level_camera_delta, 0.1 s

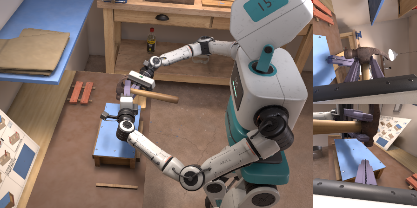R -82 1025 1145, -50 34 -80, -85 0 53, 2. L -66 917 1138, -3 -1 100, 0 -100 -1, 31. Base. Camera 1974, 4 66 75, 100 -6 0

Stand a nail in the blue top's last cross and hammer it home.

R500503501500500500512 L500499500500500500470 B500500500
